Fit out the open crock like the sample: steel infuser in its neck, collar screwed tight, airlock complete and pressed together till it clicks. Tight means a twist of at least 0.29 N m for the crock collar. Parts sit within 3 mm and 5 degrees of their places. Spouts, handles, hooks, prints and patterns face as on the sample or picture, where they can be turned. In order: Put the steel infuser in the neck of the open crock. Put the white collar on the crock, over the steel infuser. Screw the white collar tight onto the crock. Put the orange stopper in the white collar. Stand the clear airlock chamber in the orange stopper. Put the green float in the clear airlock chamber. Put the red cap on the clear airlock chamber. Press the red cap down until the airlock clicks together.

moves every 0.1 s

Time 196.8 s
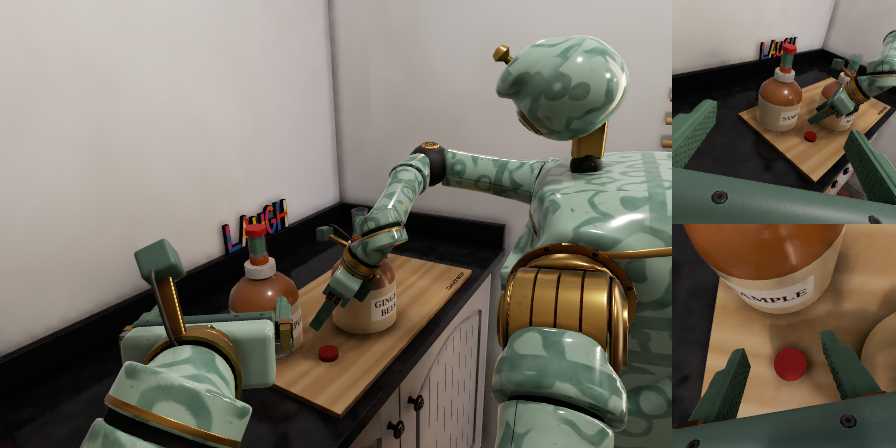C519 R485612436447583518532500595062e547551489 L468554352488519597599505511110e518601285

R504527496500503500500e493505490
R502513499500502500500e497501495
R501504500e499500498
hold
hold
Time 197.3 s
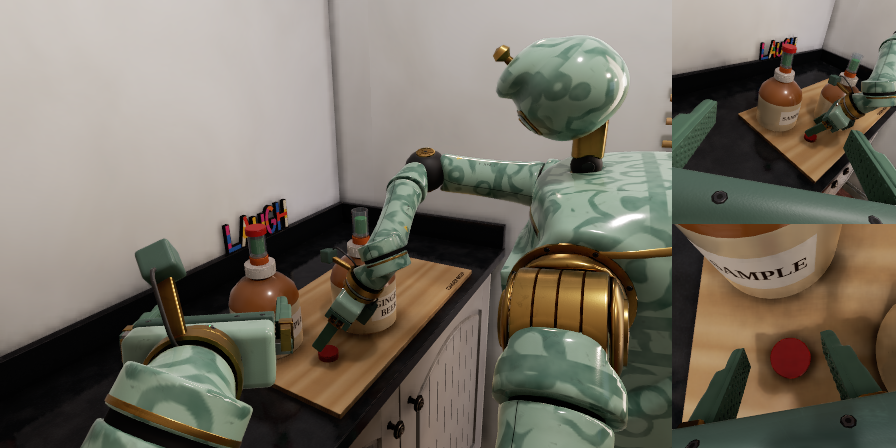C519 R486620435448583520535500593062e545552486 L468554352488519598599505511110e518601285

R500507501
R500516501e498505498
R500520501e497503496
R501518501e498505497
R501511500e499505499
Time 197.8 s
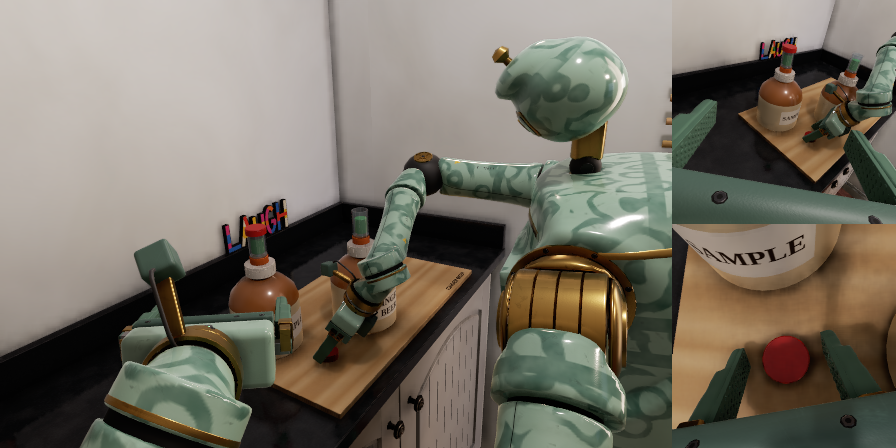C519 R486627436448583520535500594062e544554485 L468554352488519598599505511110e518601285

hold
hold
hold
R501499500500500500460
R501499500500500500460
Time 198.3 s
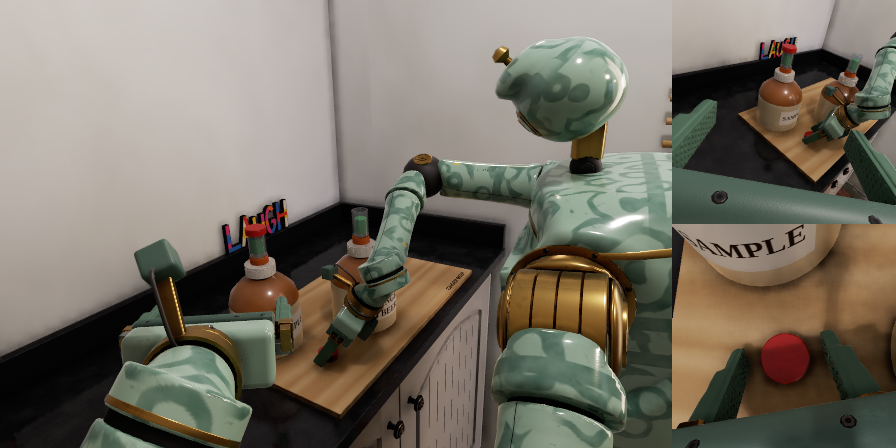C519 R486629436448583520535500594059e544555485 L468554352488519598599505511110e517601285

R500499500500500500460
R500500500500500500490
R500500500500500500490
R501500500500500500490
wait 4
R502490500
